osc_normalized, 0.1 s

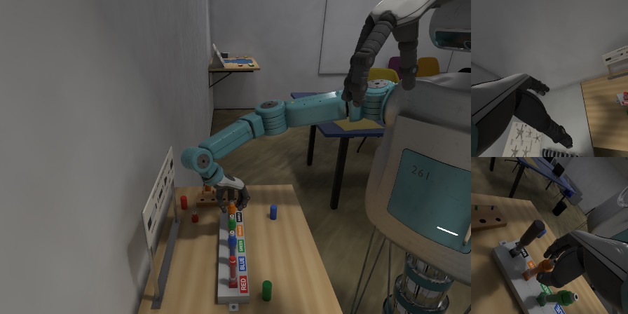R 438 -414 922, -1 0 -100, -99 16 1, 33, tips 15 23 124, 24 70 125, 7 71 126. L 472 28 1383, 0 0 -100, -100 0 0, 96, tips 15 12 123, 21 -106 124, 4 -106 125. Base. Camera 834 252 1465, -48 -77 -43, -85 53 -1

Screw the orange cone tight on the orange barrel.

[0.000, 0.000, 0.000, 0.003, -0.006, 0.007, 0.32, 0.000, 0.000, 0.000, 0.000, 0.000, 0.000, 0.000, 0.000, 0.000, 0.000, 0.000, 0.000, 0.000, 0.000, 0.000, -1.00, 0.000, 0.000, 0.000, 0.000, 0.000, 0.000, 0.000, 0.000, 0.000, 0.000, 0.000, 0.000]
